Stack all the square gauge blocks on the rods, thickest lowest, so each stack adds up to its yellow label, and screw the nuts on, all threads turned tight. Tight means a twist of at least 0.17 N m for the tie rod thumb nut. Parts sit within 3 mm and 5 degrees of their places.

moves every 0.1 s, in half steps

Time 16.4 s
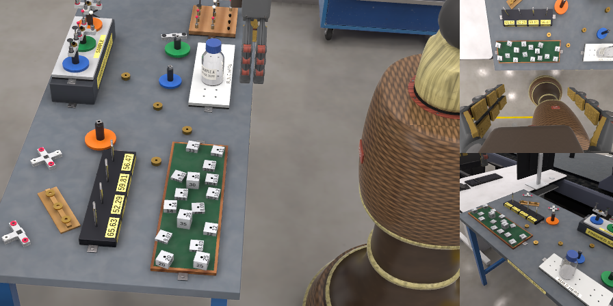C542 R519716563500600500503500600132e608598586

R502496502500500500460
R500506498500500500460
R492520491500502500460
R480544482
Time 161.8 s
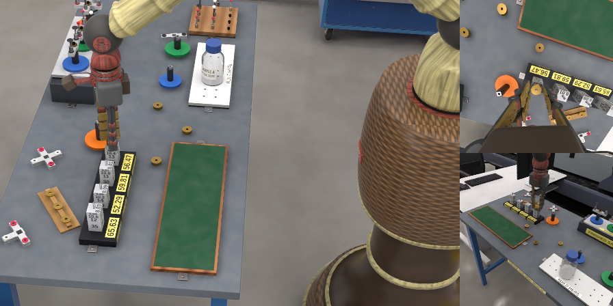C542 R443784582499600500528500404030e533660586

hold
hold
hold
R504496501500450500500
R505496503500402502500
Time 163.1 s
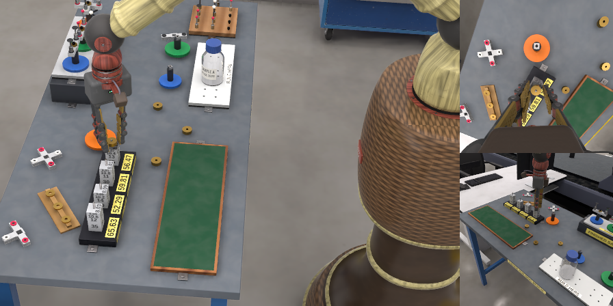C542 R444785582499600499582501557030e534660587

R500496502500372502500
R500496502500372502500
R502496502500372500500
R502496502500372500500
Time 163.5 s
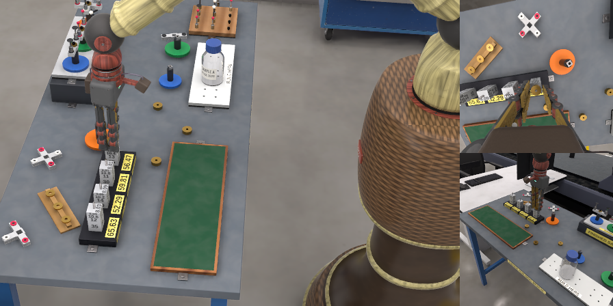C542 R443784582499600499507501600030e534660587

R500498502500372500500
R500496502500372502500
R502496502500372502500
R502496502500372502500
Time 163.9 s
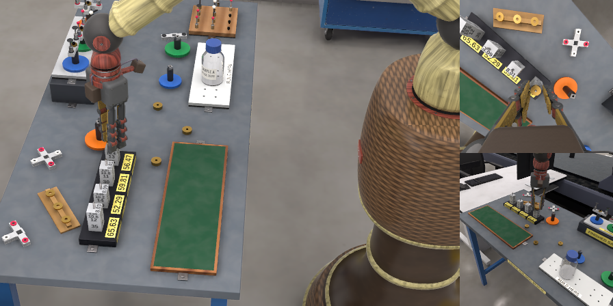C542 R443784582499600498427501568030e533660587

R502496502502372502500
R502496500502372502500
R502496500502372500500
R502496500500372500500
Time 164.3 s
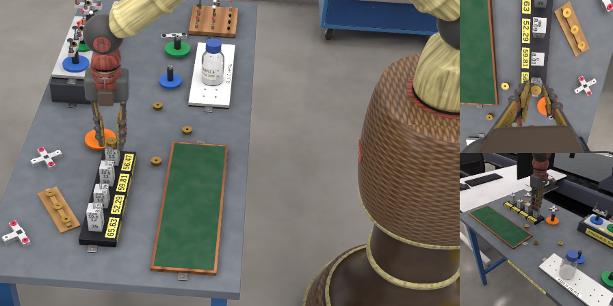C542 R443784582500600500401500486030e533660587

R502496502500372500500
R504498501500372500483
R504496501500372500500
R504496501500380502500
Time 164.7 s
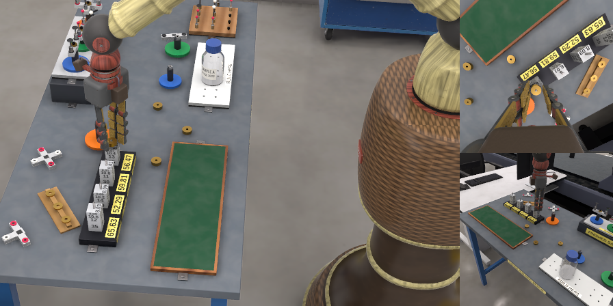C542 R443785582500600500449500414030e533661587

R502496502500422502500
R502496502500468500500
hold
hold
